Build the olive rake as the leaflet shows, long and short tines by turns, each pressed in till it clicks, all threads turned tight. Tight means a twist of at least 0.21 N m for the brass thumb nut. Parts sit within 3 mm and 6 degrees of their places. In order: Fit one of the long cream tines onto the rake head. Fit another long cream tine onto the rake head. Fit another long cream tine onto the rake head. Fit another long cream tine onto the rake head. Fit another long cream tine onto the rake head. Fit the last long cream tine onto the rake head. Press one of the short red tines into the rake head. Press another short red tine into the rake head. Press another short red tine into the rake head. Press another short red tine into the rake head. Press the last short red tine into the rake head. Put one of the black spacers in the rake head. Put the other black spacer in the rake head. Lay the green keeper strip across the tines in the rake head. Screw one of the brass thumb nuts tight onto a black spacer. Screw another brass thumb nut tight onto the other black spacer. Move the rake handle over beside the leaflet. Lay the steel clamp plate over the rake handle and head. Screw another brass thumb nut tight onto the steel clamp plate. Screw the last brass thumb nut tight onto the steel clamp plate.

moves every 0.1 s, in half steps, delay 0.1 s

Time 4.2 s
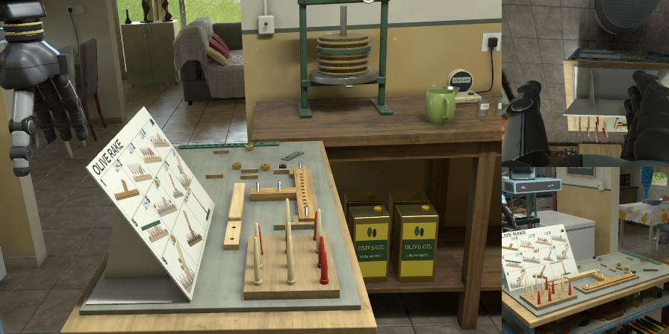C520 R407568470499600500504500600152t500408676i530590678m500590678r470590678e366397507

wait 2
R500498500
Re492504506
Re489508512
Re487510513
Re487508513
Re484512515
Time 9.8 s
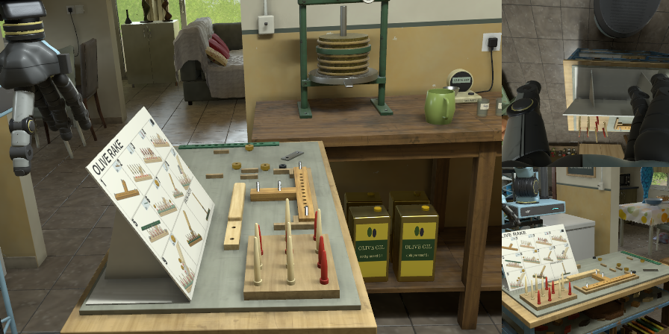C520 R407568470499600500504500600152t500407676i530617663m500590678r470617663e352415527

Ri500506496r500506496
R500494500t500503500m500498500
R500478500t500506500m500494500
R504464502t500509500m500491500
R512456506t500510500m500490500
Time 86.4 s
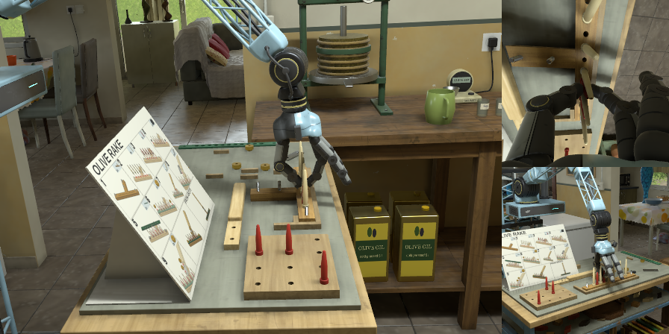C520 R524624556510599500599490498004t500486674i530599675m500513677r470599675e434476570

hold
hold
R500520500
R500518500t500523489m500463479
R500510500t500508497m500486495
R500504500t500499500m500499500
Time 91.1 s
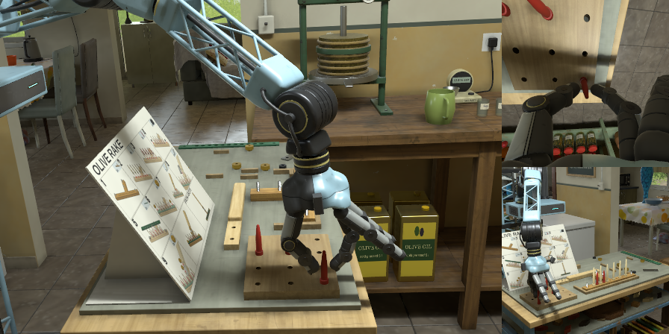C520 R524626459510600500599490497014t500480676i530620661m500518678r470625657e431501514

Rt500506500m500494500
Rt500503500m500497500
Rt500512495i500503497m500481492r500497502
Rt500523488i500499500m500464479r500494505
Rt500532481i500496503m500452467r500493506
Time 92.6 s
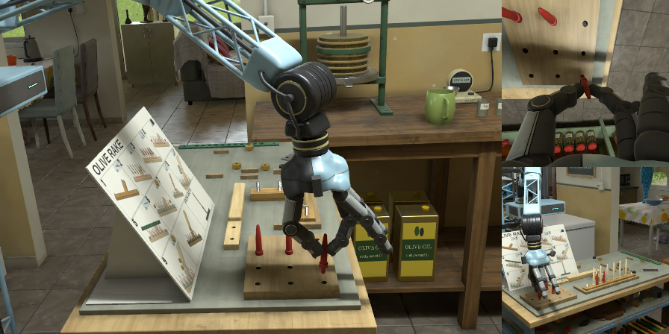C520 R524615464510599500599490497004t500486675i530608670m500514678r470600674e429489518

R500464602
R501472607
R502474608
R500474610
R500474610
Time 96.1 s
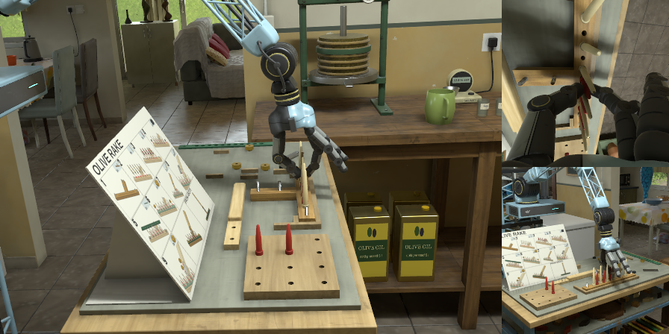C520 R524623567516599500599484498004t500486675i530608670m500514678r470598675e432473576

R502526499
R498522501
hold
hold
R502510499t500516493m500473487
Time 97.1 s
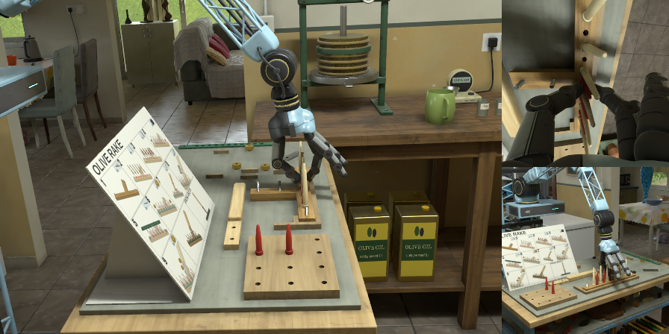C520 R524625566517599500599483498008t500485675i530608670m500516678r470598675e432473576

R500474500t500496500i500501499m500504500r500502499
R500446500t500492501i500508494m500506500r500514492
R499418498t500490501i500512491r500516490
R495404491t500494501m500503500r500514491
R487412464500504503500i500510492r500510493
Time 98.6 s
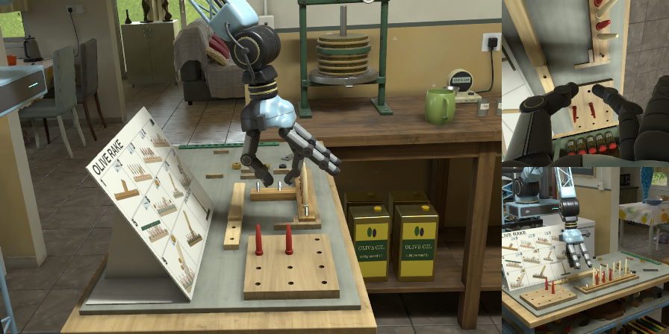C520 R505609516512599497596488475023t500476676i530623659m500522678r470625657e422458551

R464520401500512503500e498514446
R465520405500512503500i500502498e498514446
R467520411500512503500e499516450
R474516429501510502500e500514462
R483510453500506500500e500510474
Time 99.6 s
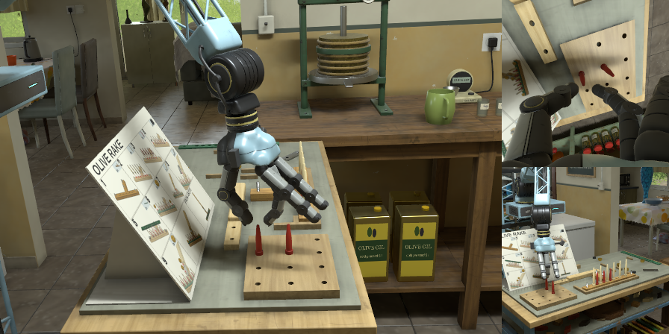C520 R495615488510599497593490464023t500476676i530623659m500522678r470625657e422462535

R498546501t500502500i500501499m500496499
R500552500t500506498i500499501m500489496r500497502
R500538500t500501500i500502498m500499500r500500499
R498522501i500503497m500502501r500501499
R500506500t500498501
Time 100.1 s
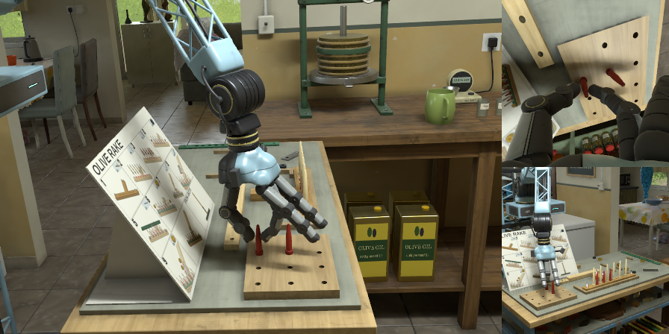C520 R495625489509599497593490464016t500479675i530622660m500518677r470623658e425469533

Ri500504496
Rt500500501i500503497m500499501
Rt500504500m500496500
Rm500495500
Rt500505500m500494500
Rt500505500m500495500
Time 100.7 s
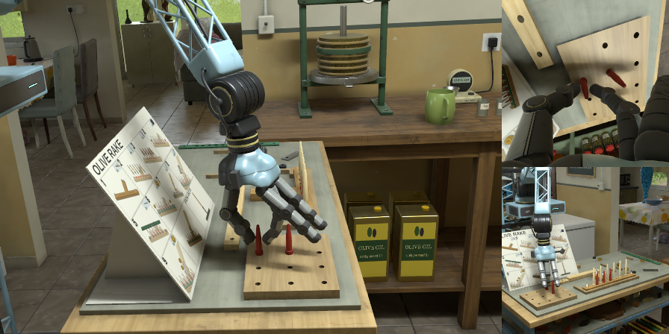C520 R495625489510599496593490464012t500481676i530621661m500516678r470625657e425469533

Rm500495500
Rt500505498m500491496r500499501
Rt500517492i500501499m500473486r500495504
Rt500528485i500497503m500458473r500493506
Rt500531482i500493505m500455469r500493506
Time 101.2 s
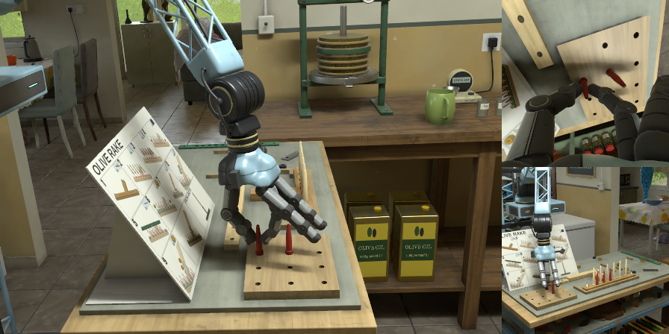C520 R495625489510599496593490464006t500484675i530620661m500512678r470622659e425469533

Rt500531483i500492506m500455470r500492506
Ri500493505r500492506
Ri500492505r500492506
Ri500492505r500492505
Ri500493504r500492505
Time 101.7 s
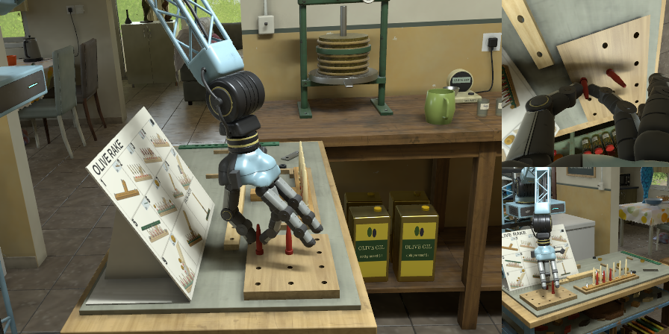C520 R495625489510599496593490464004t500485675i530609669m500512677r470611668e425469533

R500496500i500493504r500492505
R500474500i500494503r500492505
R502448506i500494503
R508432529500498500500
R518432557501494502500i500496502r500499500
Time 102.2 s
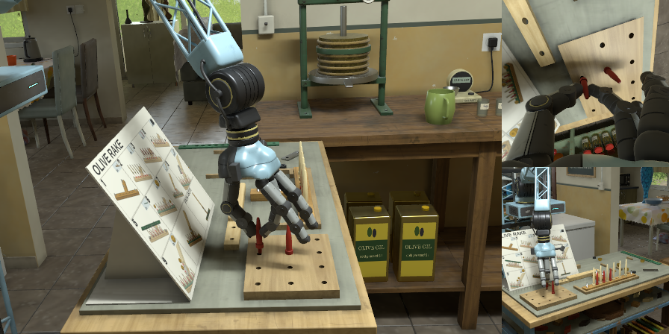C520 R496618489510599496593490464004t500485675i530599674m500512677r470600675e422462536

R528446583500490503500
R533462596498490501500
R533472602500488500500i500498501r500498501
R534470601500488500500
R533470599500488500500
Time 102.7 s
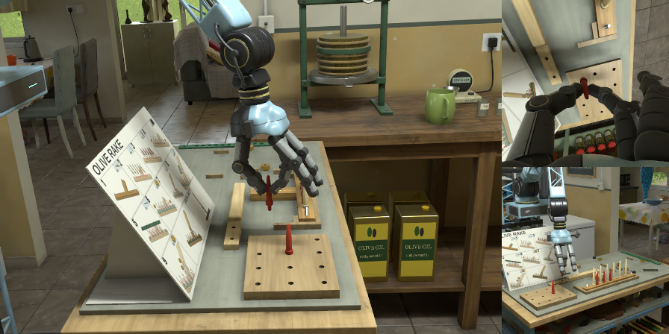C520 R503606513510599497596490473004t500485675i530596676m500512677r470599675e421455552

R535470602501490502500
R534470601501490502500
R534472601500488500500
R534472601502488499500
R534470601502488499500
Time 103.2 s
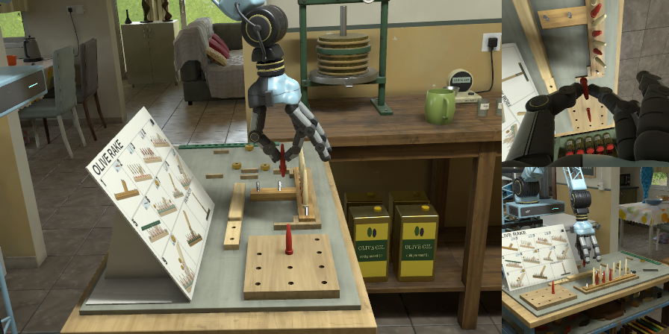C520 R512598540510600498598490483004t500485675i530596676m500512677r470597676e420453566

R531470600500488500500e498500555
R534470601500488500500
R533474602500488500500
R533480596500488500500
R527508578500492500500
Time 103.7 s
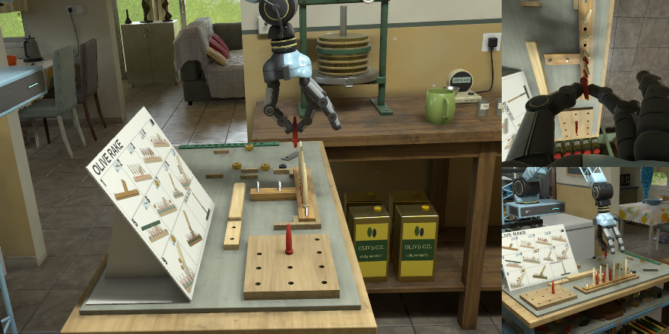C520 R521590567510600499599490494004t500485675i530596676m500512677r470597676e420455580

R519542556502494499500
R511572530
R503580508
R499570498500500500500
R499550498
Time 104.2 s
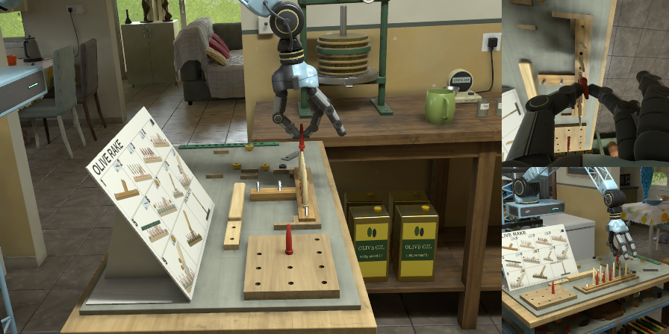C520 R525605578510600500600490498004t500485675i530596676m500512677r470597676e427465583

R499524498
R499508498
hold
hold
R500520500
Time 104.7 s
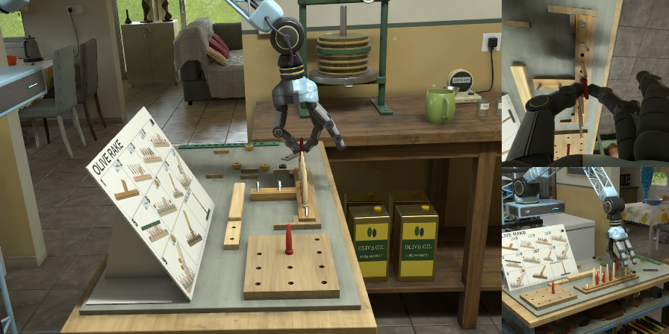C520 R525609578510600500600490498004t500485675i530596676m500512677r470597676e428467583

R500542500
R500550500
R500542500
R500528500
R500522500
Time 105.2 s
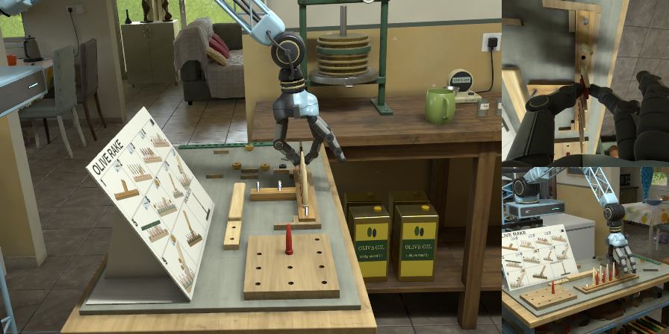C520 R525619578510600500600490498004t500485675i530596676m500512677r470597676e432474583

R500524500
R500526500
R500526500
R499524498
R499522498
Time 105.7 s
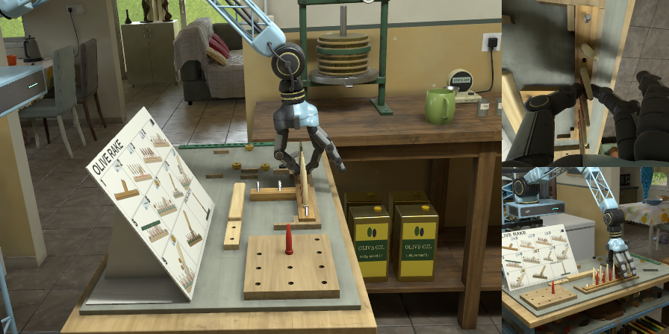C520 R525625578510600500599490498004t500485674i530596676m500513677r470597676e433477583

hold
hold
R500510500t500516493m500475488
R500504500t500499500m500499500
R500502500m500500501
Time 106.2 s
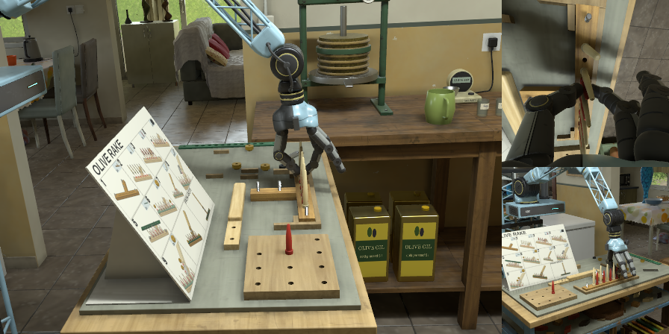C520 R525625578510599500599490498006t500484675i530596676m500513677r470597676e433477583

Rm500501500
Rt500500499
R500498500t500499500m500500499
R500476500t500495500i500502499m500504499r500502499
R500448500t500493501i500515492m500507500r500514492
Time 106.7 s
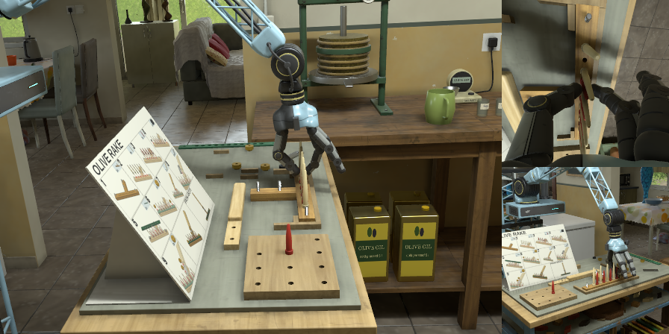C520 R525623578510600500600490498011t500482675i530596676m500515678r470597676e433476583

R500420497i500517490r500517490
R498406491t500497501i500516490m500504501r500516490e468444502
R494412467i500514490r500513490
R488430440i500513490r500511491
R486466412i500510492r500509492
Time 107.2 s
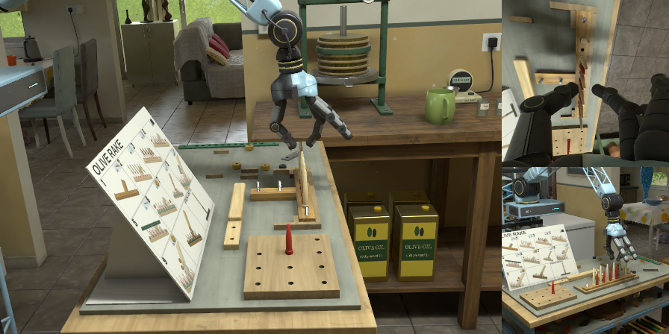C520 R524602571510599500599490498022t500476676i530619662m500522678r470619662e425462580

R483498398i500506495
R483516396
R485518397
R482520397
R482520397r500501500
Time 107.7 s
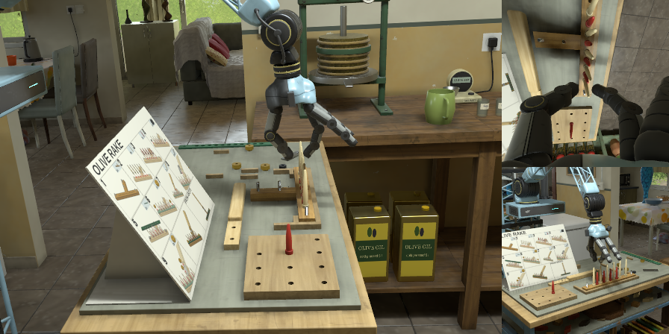C520 R519604544510600500600490498022t500476676i530625657m500522678r470624657e425461563

R482520397
R483520396
R483520396
R480520395
R480520395e499518444
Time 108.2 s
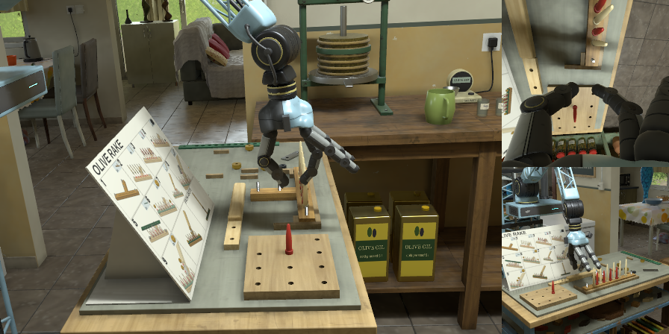C520 R515610516510600500600490498022t500476676i530625657m500522678r470625657e426464546

R482520397
R485518402
R483518408
R487512429
R491508453
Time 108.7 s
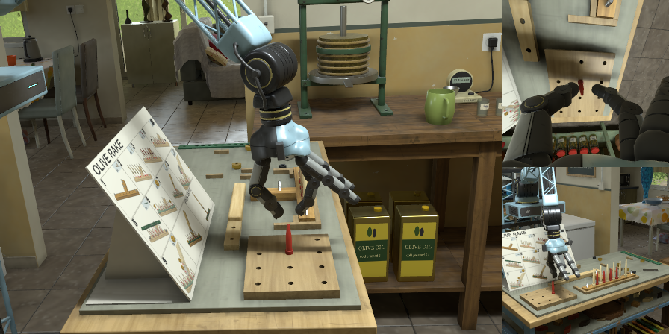C520 R511614491510600500600490498022t500476676i530625657m500522678r470625657e425470531

R497504480
R499502493
hold
hold
R501522502m500499500
R501544502t500503499i500499501m500495498r500499501
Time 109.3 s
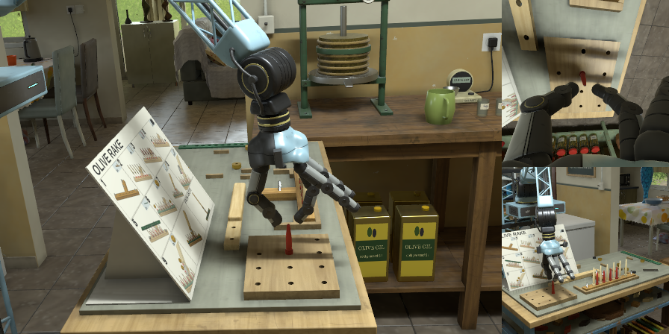C520 R510615488510600500599490498022t500476676i530625657m500522678r470625657e426472529

R501550502t500501500i500500499m500499500r500499500
R500540500r500499500
R500522500r500501499
Ri500505496
Ri500505496
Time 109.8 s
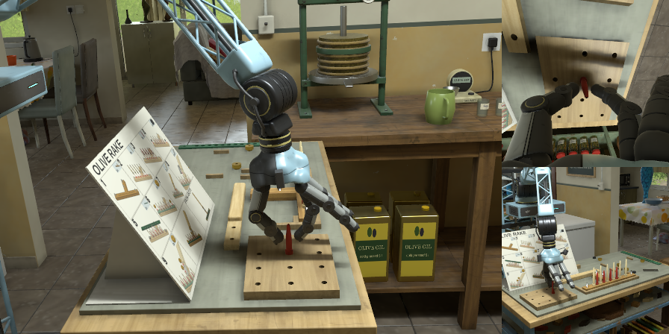C520 R510625488510600500600490498020t500477676i530620661m500520678r470625657e428478528

Rt500501500m500498500
Rt500505500i500502498m500495500
hold
Rm500495500
Rt500505500m500495500
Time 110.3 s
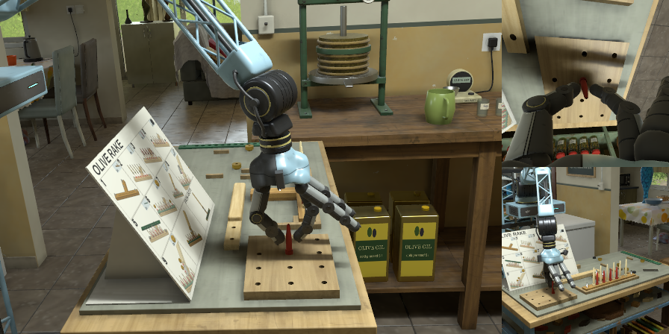C520 R510625488510600500599490498012t500481676i530624657m500516678r470625656e428478528

Rt500505500m500495500
Rt500501500m500499500
Rt500511495i500497503m500481491r500496503
Rt500522488i500493506m500464479r500493506
Rt500531482m500453468r500493506
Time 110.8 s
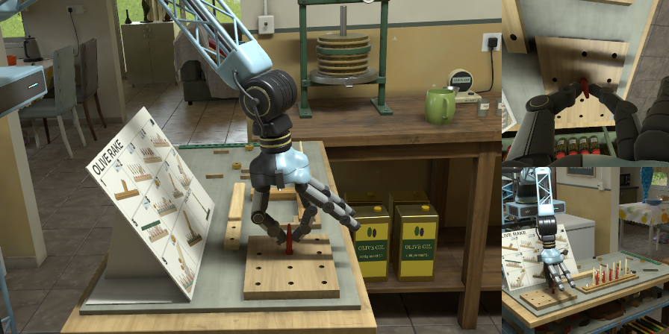C520 R510625488510600500599490498006t500484676i530624658m500513678r470623658e428478528

Ri500492506m500455470r500492506
Ri500492506m500454469r500492506
Ri500492506r500492506
Ri500492505r500492505
Ri500492505r500492505
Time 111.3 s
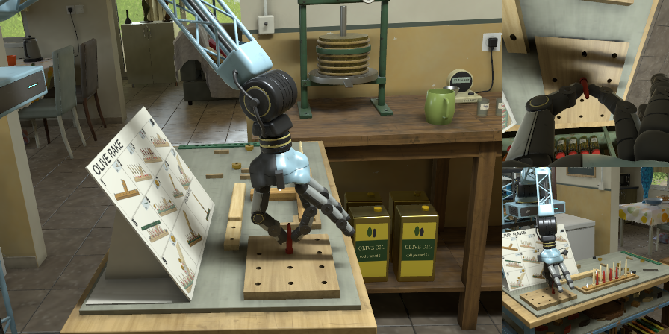C520 R510625488510600500600490498004t500485675i530612667m500512677r470612667e428478528

R498496501i500492505r500492505
R498474501i500492505r500492505
R499448506i500493504r500492505
R504430530
R511428558
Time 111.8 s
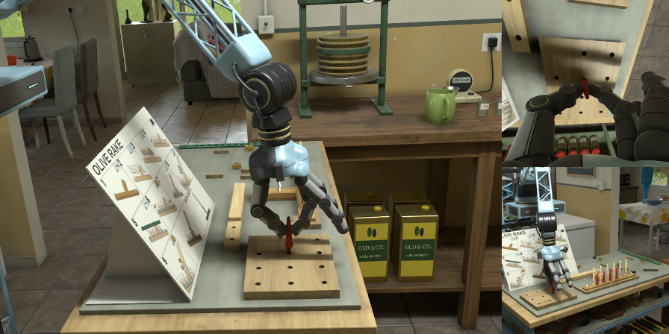C520 R510618489510600500599490498004t500485675i530600674m500512677r470600674e425471530

R515444583
R515460598
R515468603
R517468604
R515468606
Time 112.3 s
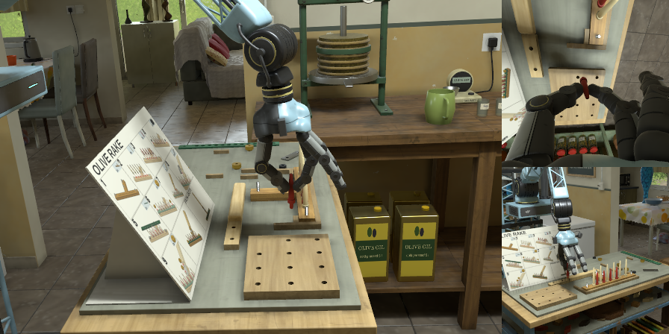C520 R514605513510599500599490498004t500485675i530599675m500512677r470598675e424461547

R517468604
R517468604e496482569
R517468604
R515468606
R514468604
